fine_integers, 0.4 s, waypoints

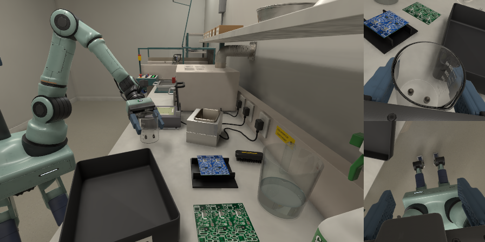R 297 7 350, 0 0 -100, 0 -100 0, 94. L 319 381 112, 85 -18 -49, -21 -98 0, 74. Camera 799 53 375, -65 65 -39, 71 71 0
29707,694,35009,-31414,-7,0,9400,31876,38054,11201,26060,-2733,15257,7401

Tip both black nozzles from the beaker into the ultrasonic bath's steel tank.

29725,723,35000,-31416,-8,-1,9400,33697,47667,18801,27161,-3543,16028,6401
